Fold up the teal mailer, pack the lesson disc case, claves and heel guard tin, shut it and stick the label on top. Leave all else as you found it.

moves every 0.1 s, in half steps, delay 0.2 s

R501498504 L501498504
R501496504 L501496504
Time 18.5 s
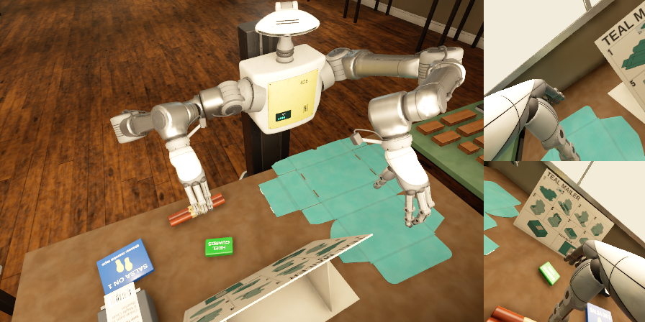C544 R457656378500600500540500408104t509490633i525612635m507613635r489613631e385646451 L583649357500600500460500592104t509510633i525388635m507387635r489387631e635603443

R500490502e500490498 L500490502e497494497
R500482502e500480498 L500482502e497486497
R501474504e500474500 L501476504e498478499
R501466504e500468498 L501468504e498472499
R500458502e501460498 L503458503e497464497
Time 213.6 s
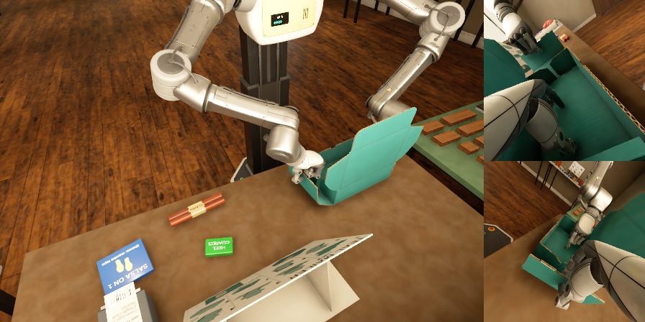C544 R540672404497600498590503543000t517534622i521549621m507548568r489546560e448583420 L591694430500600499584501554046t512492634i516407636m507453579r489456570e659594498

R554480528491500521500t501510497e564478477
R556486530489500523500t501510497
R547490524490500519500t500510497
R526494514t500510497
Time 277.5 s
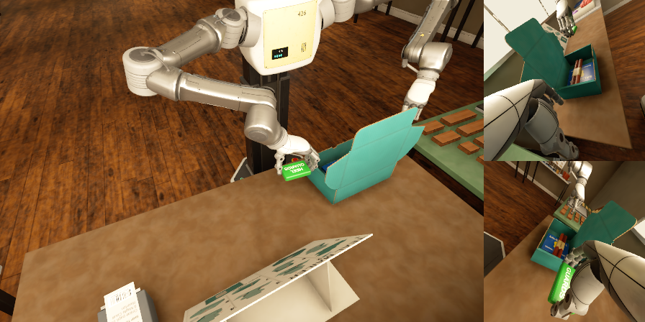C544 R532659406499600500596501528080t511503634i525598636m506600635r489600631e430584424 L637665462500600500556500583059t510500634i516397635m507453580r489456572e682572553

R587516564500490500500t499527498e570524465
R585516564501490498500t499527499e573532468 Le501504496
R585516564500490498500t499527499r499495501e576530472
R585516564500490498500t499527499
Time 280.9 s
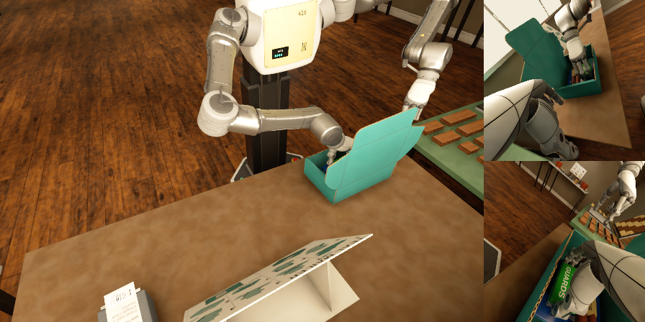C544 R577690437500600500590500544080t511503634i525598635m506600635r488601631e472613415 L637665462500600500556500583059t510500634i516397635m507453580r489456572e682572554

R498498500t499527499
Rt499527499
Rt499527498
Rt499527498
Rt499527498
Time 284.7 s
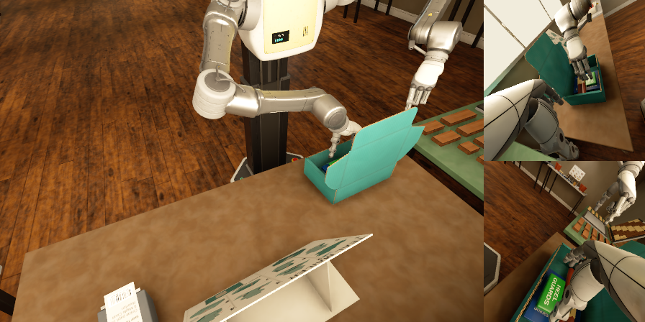C544 R577671437500600500590500544097t509494634i525607636m506607635r489608631e472593414 L637646462500600500556500583059t510500634i516397635m507453580r489456572e682553554

R499460502e504460499 L496458501e501462494
R496462501e502464501 L498462500e501464494
R497472503e505468503 L498472500e502470491
R499484502 L496484501e502482491
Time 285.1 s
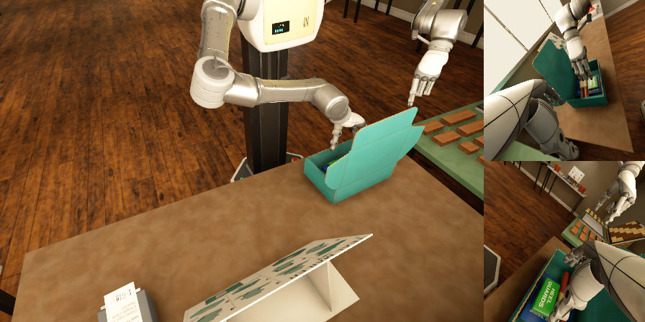C544 R577663437500600500590500544097t509494634i525607636m506607635r489608631e472585414 L637638462500600500556500583059t510500634i516397635m507453580r489456572e682545554

R498496500
hold
hold
hold
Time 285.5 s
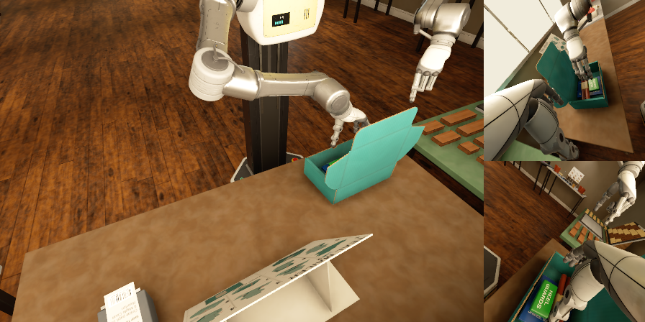C544 R577661437500600500590500544097t509494634i525607636m506607635r489608631e472583415 L637635462500600500555500583059t510500634i516397635m507453580r489456572e682543554

hold
Lt500501500i501499500m500500502
Lt499503500i504496500m499499517r500502510
Lt499507500i506493500m498478542r499497533
Lt499508499i507494500m499454548r498463556
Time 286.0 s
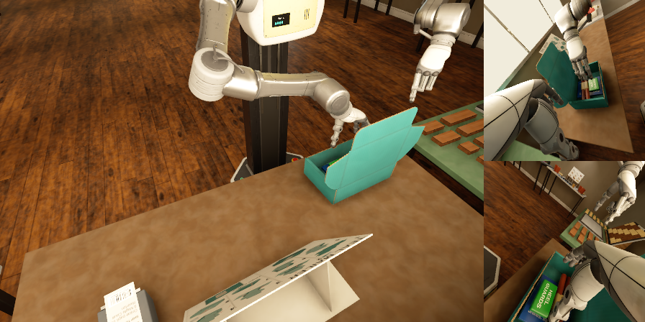C544 R577661437500600500590500544097t509494634i525607636m506607635r489608631e472583415 L637635462500600500556500583061t510502634i517396635m507453585r489457574e682542554

Lt499506499i505495499m501439535r499434548
Li503497500m502455514r501435525
Lm501477502r501468504
Lm500492500r501487498
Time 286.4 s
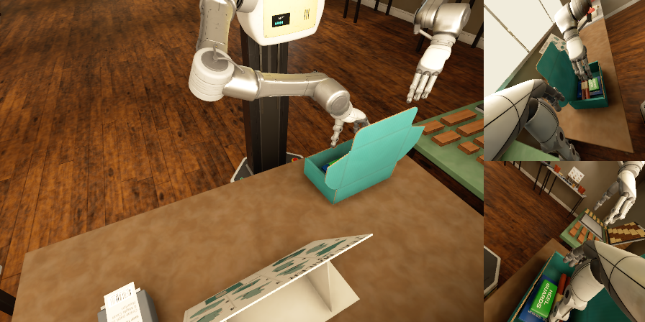C544 R577661437500600500590500544097t509494634i525607636m506607635r489608631e472583415 L637635462500600500556500583097t509509633i524389635m506402635r488411632e682542554

hold
R494498501t500499500m500499500r500499500 L496500501t501496501i500503501m500502500r500499499
R467496483500498500500t500502500i500496500m500496500r500495500 L470518495498494500500t501492501i500506501m500507500r500505500
R433496460500496500500t501506500i500493500m500492500r500492500 L438540488495488503500t502490501i500509500m500510500r500509500
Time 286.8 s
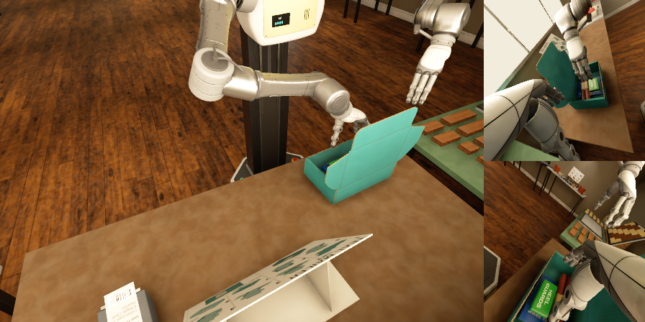C544 R577661437500600500590500544097t509494634i525607636m506607635r489608631e472583415 L637635462500600500556500583104t509509633i525388635m506388635r489388631e682543554

R411496447500496500500t501508500i500490500m500490500r500490500 L416552485494484508500t502489500i500510500m500511500r500510500
R407494446500494500500i500490500m500495500r500495500 L412554484492482508500t502490500i500510499m500511500r500511500
R407494446502494500500t501505499i500496500m500495500r500495500 L412556484492482508500t501496500i500504500m500505500r500505500
R409494448502494500500t501506500i500497500m500496500r500496500 L414556483492482508500t501496500i500504500m500505500r500505500
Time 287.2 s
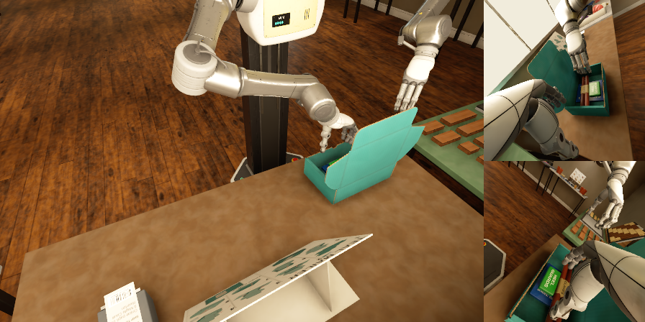C544 R561660427500600499588500547080t511502635i525597636m506598635r489598631e458576415 L622645458496600496546505588079t511496634i525401635m506401635r489400631e683561549

R411496447t500505500i499497500r500497500 L416556483492484508500t500497500m500501500r500503500
R411494445500496502500t500498500i500501500m500499500 L416556483490484509500t501489500i500506500m500502500
R413496438500494502500t500500499i500499500m500499500e456484515 L414556483492482508500t500499500i500501500m500501500
R420496433500494502500t500502500i500499500m500499500e468490512 L414556483491482506500i500501500
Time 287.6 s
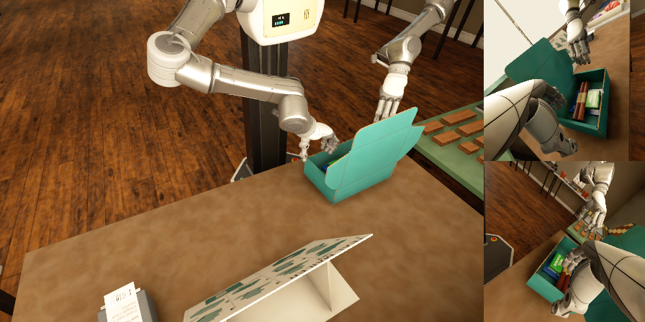C544 R542659415501600500586499550071t511506634i525593636m506594635r489595631e444571418 L605657454491599490535512593069t512491634i525405635m506405635r489405631e678589544

R436496421t501516499i499490499m500495499e489500505 L414556483491482506500
R452500411500498502500t500501500i500500499m500500499e508512498 L418558484491482506500
R473502402t500499500i500502500m500501500e529518491 L433570487493486506500
R489502400e551522482 L453580493495490505500
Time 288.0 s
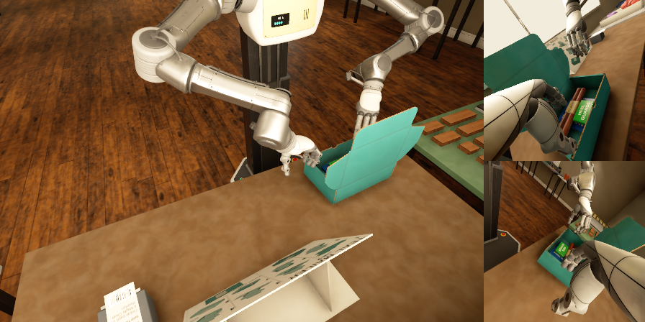C544 R528659398501600500585499553059t513514634i524588635m506591635r489595631e440570420 L587669450488598484522518596070t512491634i525406635m506406635r489406631e665615541

R500502397e569524478 L475560498
R507502398t500499500e579528479 L490524500
R510502397500500498500e598530479
R511502399499500496500
